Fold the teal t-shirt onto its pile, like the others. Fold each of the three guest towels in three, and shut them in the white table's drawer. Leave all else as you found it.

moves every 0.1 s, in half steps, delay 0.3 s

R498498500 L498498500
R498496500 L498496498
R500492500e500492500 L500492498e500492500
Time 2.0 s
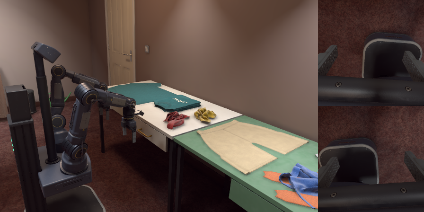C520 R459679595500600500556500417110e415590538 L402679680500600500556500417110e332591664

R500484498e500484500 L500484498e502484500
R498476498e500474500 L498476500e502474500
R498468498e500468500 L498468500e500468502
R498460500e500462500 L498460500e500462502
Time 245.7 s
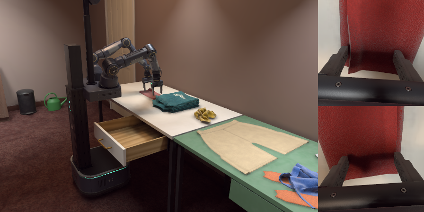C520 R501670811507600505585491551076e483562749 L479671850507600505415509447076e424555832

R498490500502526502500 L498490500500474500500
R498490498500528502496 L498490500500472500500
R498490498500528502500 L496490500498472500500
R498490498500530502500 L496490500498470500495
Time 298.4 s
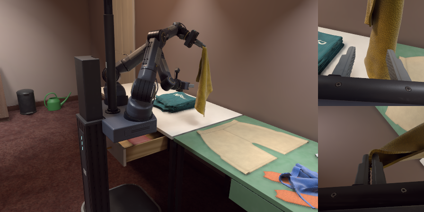C520 R579544664581547466456588518003e499528613 L555604645565521573575500434051e494541658

hold
hold
hold
hold
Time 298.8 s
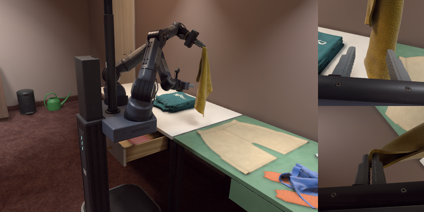C520 R579544664581547466456588518003e499528613 L555604646565521573575500434051e494541658

L504498510502500498497
L510496520504498498494
L514496526504496496500
L517496530504498496492
L519496532504498496500
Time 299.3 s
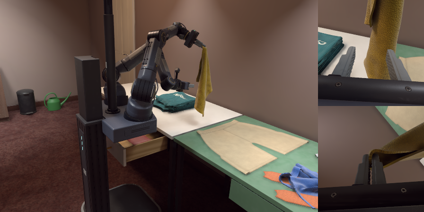C520 R579544664581547466456588518003e499528613 L556604646565520573575500434051e494541658

L519494532504498496497
L517494532504498498500
L517494530504496496500
L514496528504496496500
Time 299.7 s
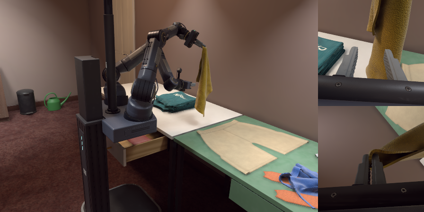C520 R579544664581547466456588518003e499528613 L560603654564516575576500435040e494542661

L512496522
L506496512502500498500
L500498502502500500497
L498500498500500500497
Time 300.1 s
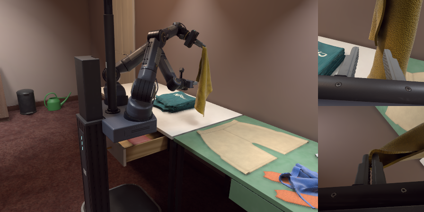C520 R579544664581547466456588518003e499528613 L564602660562513577578500437040e494543662

L498498498
hold
hold
hold
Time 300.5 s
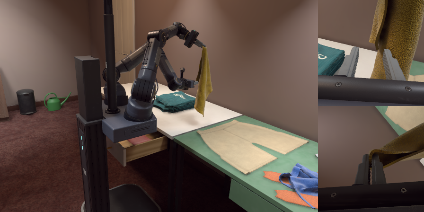C520 R579544664581547466456588518003e499528613 L565602661562512577578500437037e494543663

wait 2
L500496504
L504492510
L508492516
L508492516
L508494516
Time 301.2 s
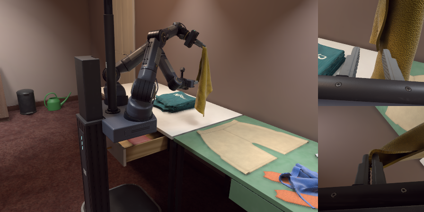C520 R579544664581547466456588518003e499528613 L565601663562512577578500437037e493542663

L508496516
L508498514
L506498512e500508512
L502498506
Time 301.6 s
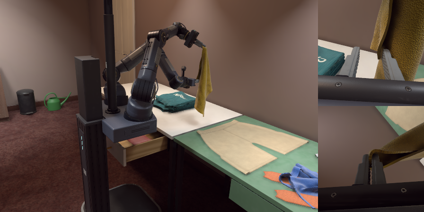C520 R579544664581547466456588518003e499528613 L568601667562512577578500437037e492542665

L500498502
hold
hold
hold
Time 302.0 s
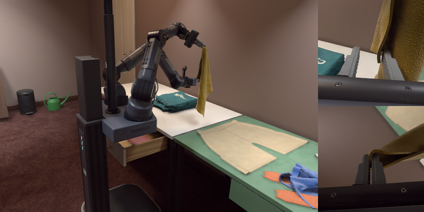C520 R579544664581547466456588518003e499528613 L569601669562512577578500437037e492543667

hold
hold
hold
hold
hold
